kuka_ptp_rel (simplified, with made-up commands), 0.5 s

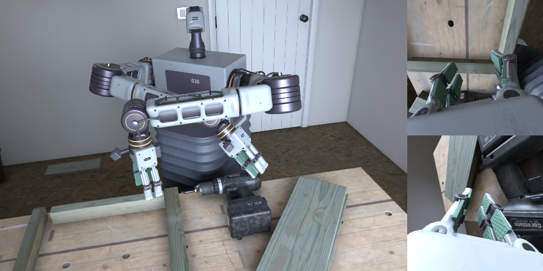R joints 107 -10 -100 100 -92 33 -66, 287 378 124, -4 69 -72, 3 -72 -69, 25. L joints 116 39 -108 95 110 -88 21, 581 159 175, -1 0 -100, -52 -86 0, 72. Torso joints 409. Camera 1190 761 798, -73 -48 -49, -52 85 -6

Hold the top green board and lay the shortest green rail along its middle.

R: PTP_REL {A1 -8.86, A2 -7.32, A3 -3.76, A4 -6.58, A5 -22.82, A6 -8.87, A7 14.69}
L: PTP_REL {A1 -5.20, A2 -13.18, A3 1.36, A4 -6.11, A5 -1.09, A6 4.04, A7 -2.52}
